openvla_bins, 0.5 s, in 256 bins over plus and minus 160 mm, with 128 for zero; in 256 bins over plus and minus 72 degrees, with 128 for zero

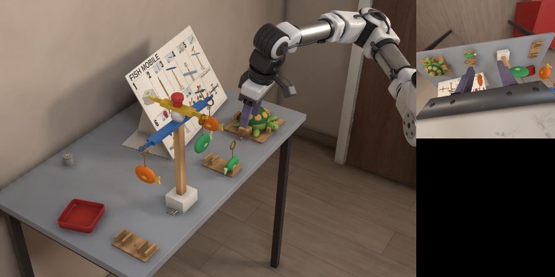R 104 -56 1401, -18 74 65, -48 51 -71, 52. Base. Camera 1040, 0 -82 -57

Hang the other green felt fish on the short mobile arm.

133 132 219 91 130 121 120 128 128 128
